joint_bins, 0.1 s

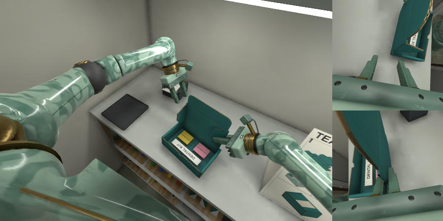R joints 45 29 -66 93 87 -52 -18, 455 9 970, 16 73 -66, 98 -22 -1, 6. L joints 66 35 -64 63 126 -102 -51, 538 217 1024, -11 -46 -88, -97 24 0, 46. Torso joints 455. Base. Camera 100 39 1488, 56 32 -76, 50 -87 0

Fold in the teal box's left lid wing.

128 128 128 128 128 128 128 0 136 121 124 131 125 125 141 107 128 128 128 128
